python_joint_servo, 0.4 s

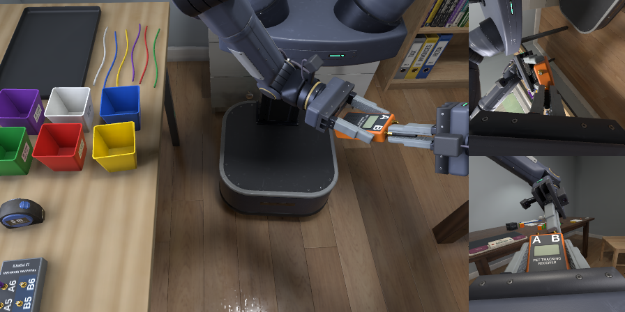R joints 0 71 10 122 133 79 -28, 438 87 188, 57 82 6, 82 -58 0, 60. L joints 15 54 15 73 14 87 -60, 475 112 212, -48 -68 -55, 61 18 -77, 8. Torso joints 538. Camera 882 -180 733, -55 0 -83, -3 100 2
right.servo_j([0.002, 1.237, 0.167, 2.133, 2.329, 1.376, -0.486])
right.gripper.move(0.060)
left.servo_j([0.260, 0.946, 0.257, 1.268, 0.239, 1.518, -1.049])
left.gripper.move(0.008)
torso.move(0.538)

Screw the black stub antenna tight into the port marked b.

right.servo_j([0.002, 1.236, 0.167, 2.133, 2.329, 1.374, -0.485])
right.gripper.move(0.050)
left.servo_j([0.387, 0.982, 0.483, 1.274, 0.089, 1.492, -1.823])
left.gripper.move(0.000)
